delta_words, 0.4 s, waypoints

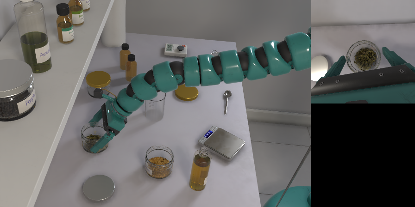R -152 860 854, -63 77 -12, -18 1 98, 110. Camera 1665, 3 64 77, 100 -5 0

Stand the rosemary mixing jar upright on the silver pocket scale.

R left 11 down 13 near 4 tipaway 1 ccw 1 close 40
